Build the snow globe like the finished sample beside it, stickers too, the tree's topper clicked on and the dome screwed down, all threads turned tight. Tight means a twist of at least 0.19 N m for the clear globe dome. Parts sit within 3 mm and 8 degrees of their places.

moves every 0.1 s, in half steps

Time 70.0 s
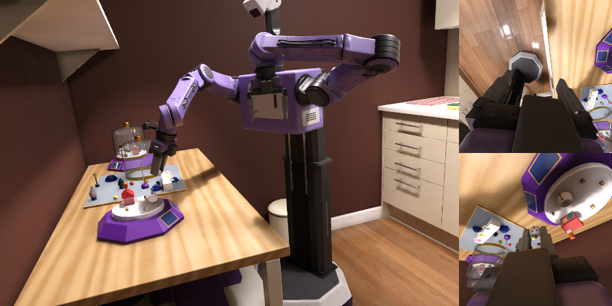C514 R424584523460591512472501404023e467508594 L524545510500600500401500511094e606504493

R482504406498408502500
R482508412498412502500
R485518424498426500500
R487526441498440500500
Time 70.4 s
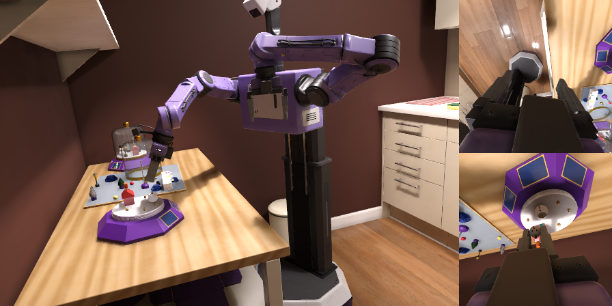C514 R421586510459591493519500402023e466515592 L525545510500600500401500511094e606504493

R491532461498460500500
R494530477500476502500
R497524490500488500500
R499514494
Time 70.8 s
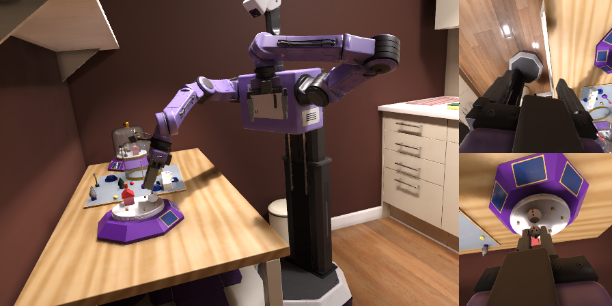C514 R420590506460591487532500405023e466521591 L524545510500600500401500511094e606504493

hold
hold
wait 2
R502500502500498500500
R504500502
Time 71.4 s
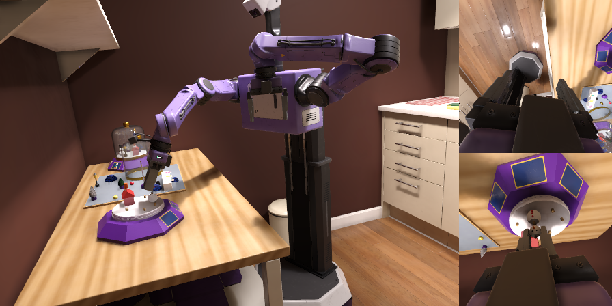C514 R420591505460591486533500406023e466522591 L524545510500600500401500511094e606504493

R506500503500496500500
R506500501500496500500
hold
hold
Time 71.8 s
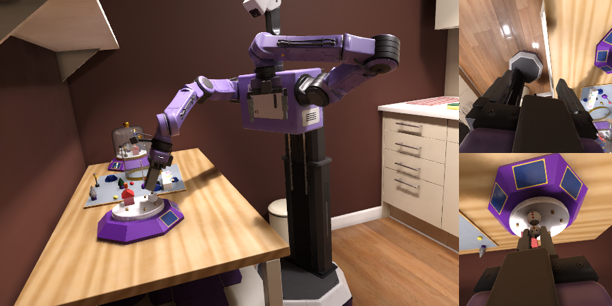C514 R421591505460591485535500406023e466520591 L524545510500600500401500511094e606504493

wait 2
R500502502
R500506502
R500508500
R500512500
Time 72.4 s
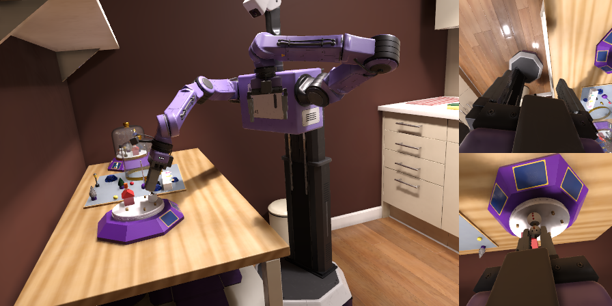C514 R421592506461591485535500406023e466520591 L524545510500600500401500511094e606504493

R500512500
R500510500
R500510500
R500508500
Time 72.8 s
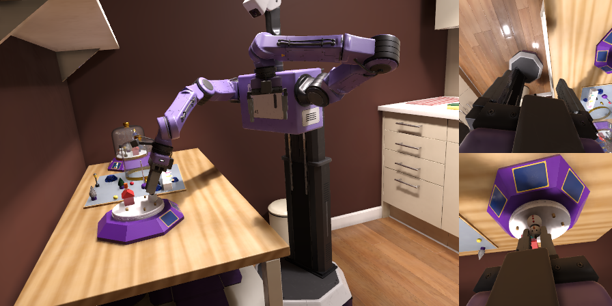C514 R421594506461591486535500406023e466522591 L524545510500600500401500511094e606504493

R500506500
hold
hold
R500502500500500500510
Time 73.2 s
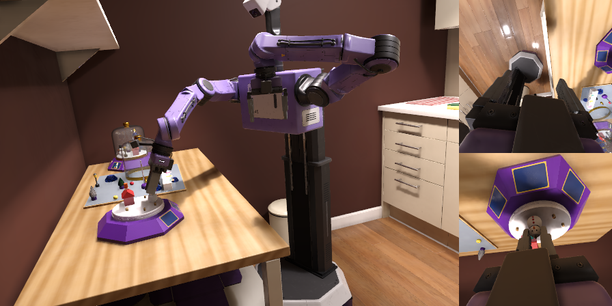C514 R421594506460591485535500406023e466522591 L524545510500600500401500511094e606504493

hold
hold
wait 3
R502496500
R500494500
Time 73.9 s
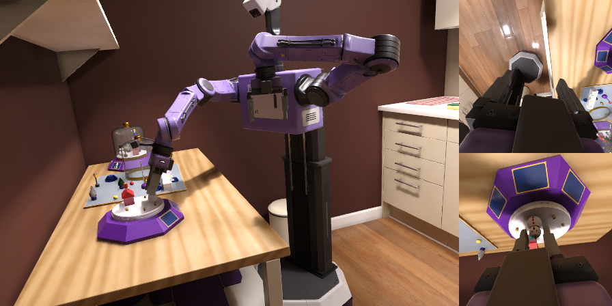C514 R421595505460591486535500406033e466522591 L524545510500600500401500511094e606504493

R500482502
R499472506
R502458518500500498500
R503452536501500494503
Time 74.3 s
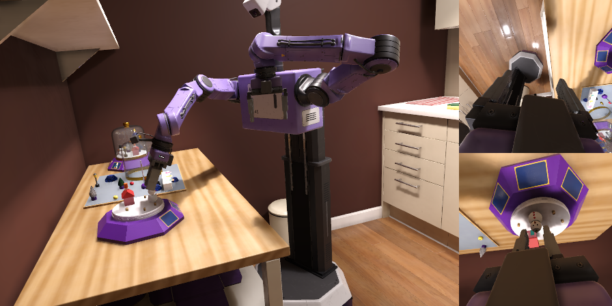C514 R421590507461591486535500406034e465518592 L524545510500600500401500511094e606504493

R504456567503502490500e457414556
R505468595505502486500
R505490621508504483500
R504508637508504481500
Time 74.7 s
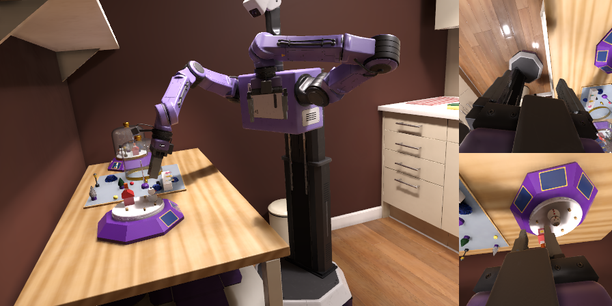C514 R422585522467594488534500406036e458504602 L524545510500600500401500511094e606504493

R499524648508504479500
R492532650508504479500
R484536651508506477500
R478538651508506477500e446490610
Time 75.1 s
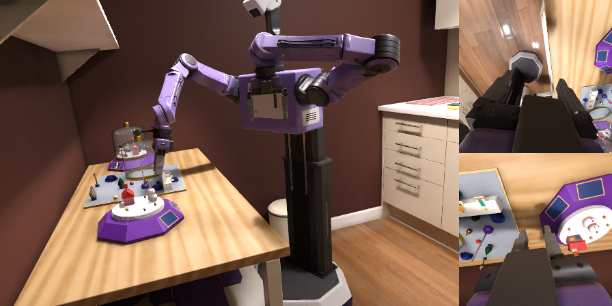C514 R420590545478597492531500405036e449495619 L525545510500600500401500511094e606504493

R470538650508506477500e448502612
R465538647508504477500e452512610
R459540643508504477500e458520607
R455542637508504479500e463528599
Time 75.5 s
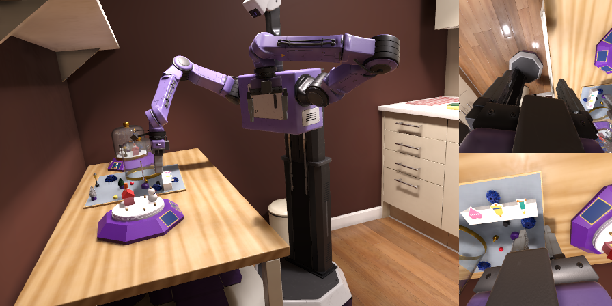C514 R414596569490599496529499404036e441496637 L524545510500600500401500511094e606504493

R457542621508504481500e470532586
R461544603505504484500
R469540576505502488500
R479534550
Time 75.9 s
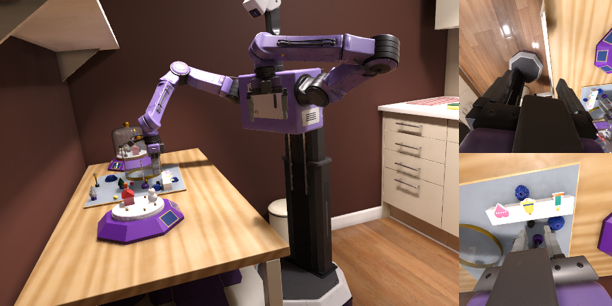C514 R409602584498600499527499404036e437501649 L524545511500600500401500511094e606504493

R490524527502500496500
R495514512
hold
hold
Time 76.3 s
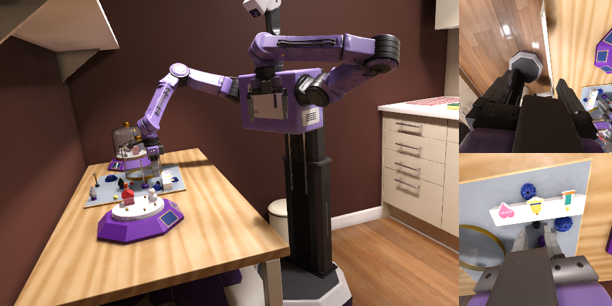C514 R407605587500600500527500404036e436503650 L524545510500600500401500511094e606504493

hold
R500502500
R500506500
R500514498
R500524498
R500534498
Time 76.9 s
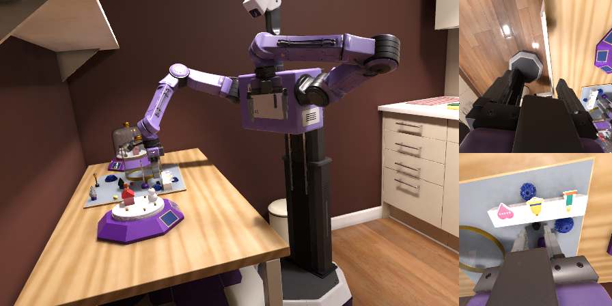C514 R407607587500600500527500404036e436504650 L524545510500600500401500511094e606504493

R502540498
R502538498
R502530498
R500520500
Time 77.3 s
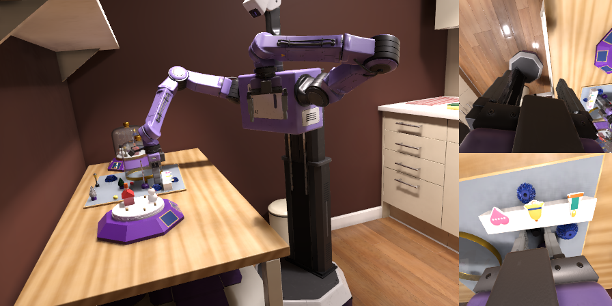C514 R408613587500600500527500404036e435507647 L524545510500600500401500511094e606504493

hold
R500506500
hold
hold
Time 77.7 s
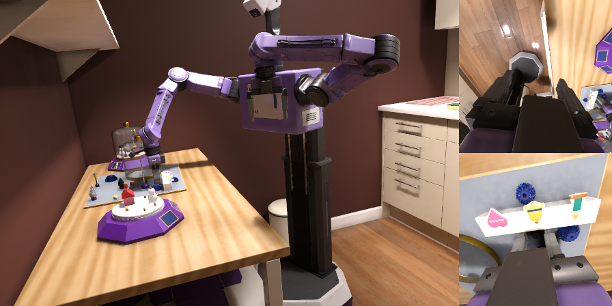C514 R408615587500600500527500404036e435508647 L524545510500600500401500511094e606504493

R500500500500500500465
hold
hold
hold
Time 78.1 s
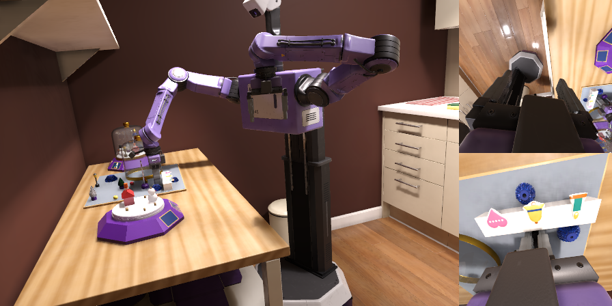C514 R408615587500600500527500404014e435508647 L524545510500600500401500511094e606504493

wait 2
R500496500
R500492500
R500478500
R500462500
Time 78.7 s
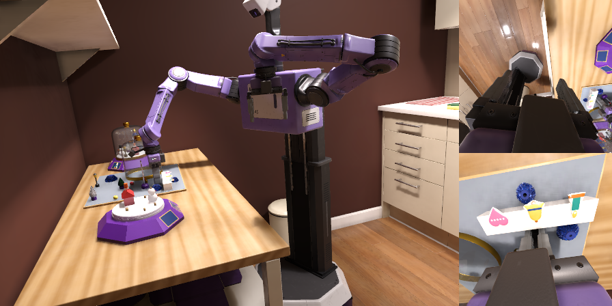C514 R408613587500600500527500404014e435507647 L524545510500600500401500511094e606504493

R500438500
R500420500
R502416500
R502422502e512470525
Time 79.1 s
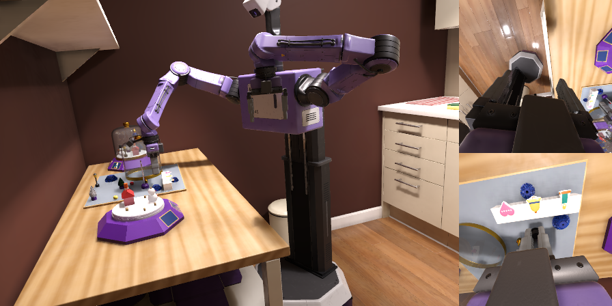C514 R407601587499600500527500404014e437501651 L524545510500600500401500511094e606504493

R502444502
R500464500
hold
hold
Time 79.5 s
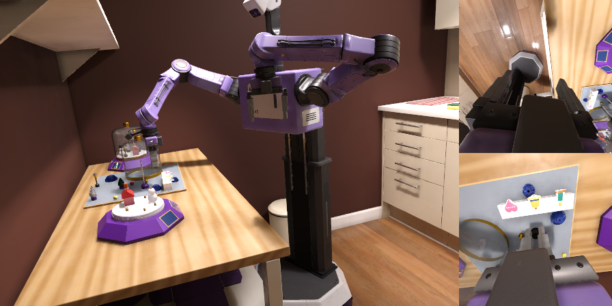C514 R408595587500600500527500404014e438499653 L524545510500600500401500511094e606504493

hold
hold
B500500501
B500500509
B500500523
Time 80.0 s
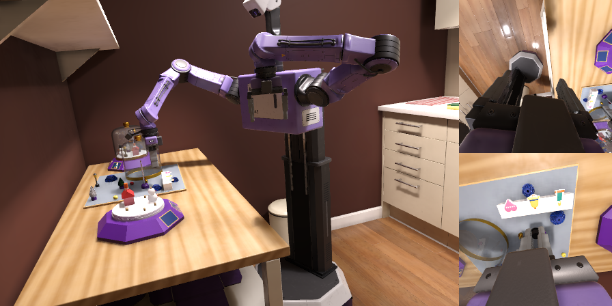C514 R408595585500600500528500404014e438499652 L525545510500600500401500510094e606504494

L502500498 B500500540
R502498496 B500500554
B500500564
R502498496 L504500498 B500500568
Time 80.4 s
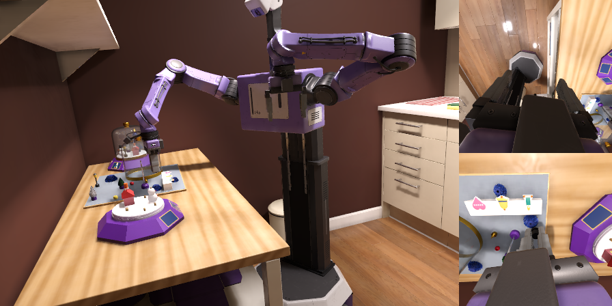C514 R414595563500600500542500409014e434499634 L541545507500600500400500495094e624504502

B500500568
B500500563
B500500554
R500500502 B500500541
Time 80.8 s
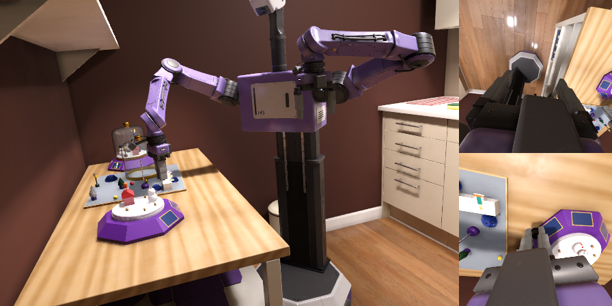C514 R427595537500600500558500419014e433499610 L563545506500600500403500477094e645504518

L498500502 B500500526
R498500504
L494500501
hold
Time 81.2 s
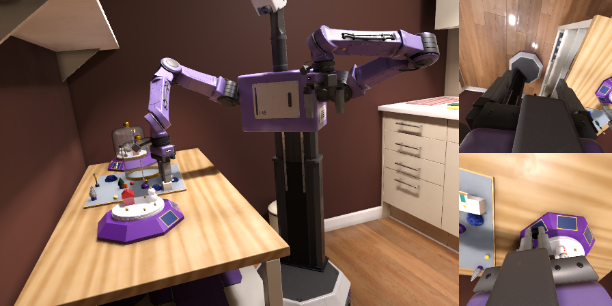C514 R430595531500600500562500422014e433498605 L568545506500600500404500472094e649504522

R498500502
hold
hold
hold
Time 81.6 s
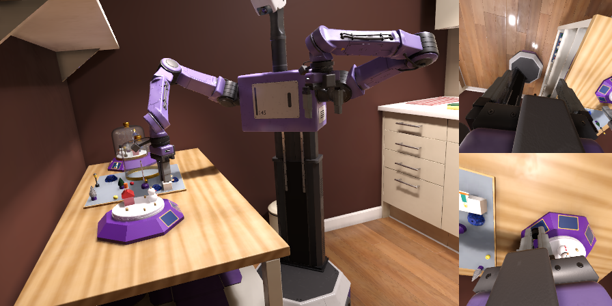C514 R430595532500600500562500422014e433498605 L567545506500600500404500472094e649504521

hold
R498498498
R499494494
R496484482500502500500
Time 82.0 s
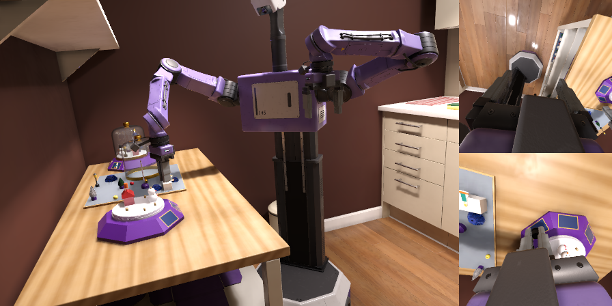C514 R430594531500600500562500422014e433498605 L567545506500600500404500472094e649504521

R493474467500506500500
R485462442500508500500
R477452422500512500500
R472454405500514500500
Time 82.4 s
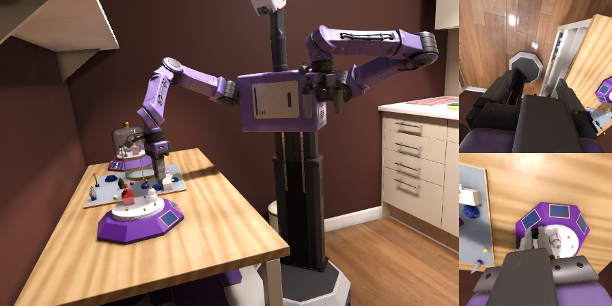C514 R427588522500600500558500419014e435499599 L567545506500600500404500472094e649504521

R473462399500514500500
R478480412498512500500
R482498428498510500500
R488514455
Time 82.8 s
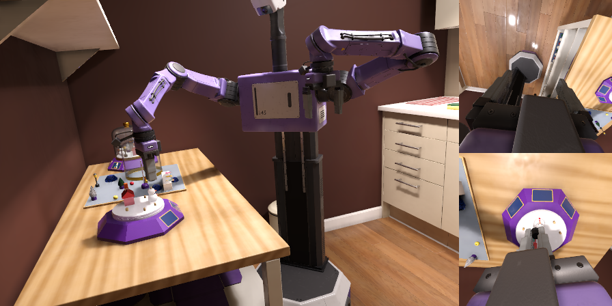C514 R423585508500600500552500415014e441504587 L567545506500600500404500472094e649504521

R492520475
R497518490
hold
hold
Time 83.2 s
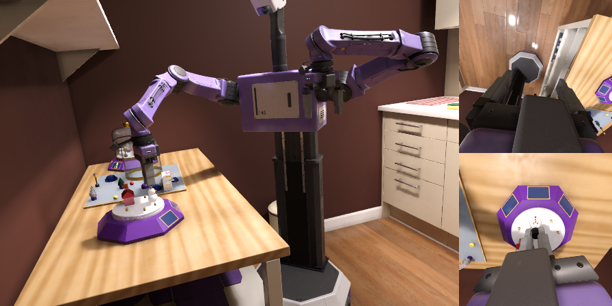C514 R423588506500600500552500414014e442507584 L567545506500600500404500472094e649504521

R500502500
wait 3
R500502500
R500504500
R498508500
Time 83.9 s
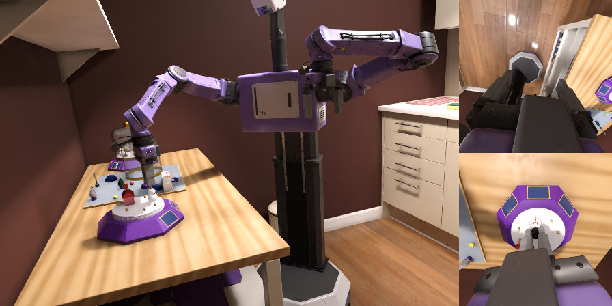C514 R423588506500600500552500414014e442507584 L567545506500600500404500472094e649504521

R498510500
R500512500
R500510500
R500510500
